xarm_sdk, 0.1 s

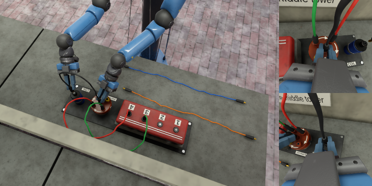R 682 -233 177, 70 26 -66, 35 -94 0, 15. L 685 -76 141, 71 -23 -67, -30 -95 0, 15. Base. Camera 970 198 1007, -40 -10 -91, -30 95 3
right.set_servo_cartesian([681.9, -233.2, 176.7, -179.7, -48.4, 20.2])
right.set_gripper_position(138)
left.set_servo_cartesian([684.5, -76.0, 140.5, 179.8, -48.0, -17.4])
left.set_gripper_position(140)
base.move(0.0, 0.0, 0.0)

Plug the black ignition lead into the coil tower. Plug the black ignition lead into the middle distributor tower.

right.set_servo_cartesian([679.8, -233.3, 177.3, -179.8, -48.5, 20.3])
right.set_gripper_position(4)
left.set_servo_cartesian([685.0, -76.7, 145.8, 179.7, -49.2, -17.4])
left.set_gripper_position(1)
base.move(-0.1, 0.0, 0.0)
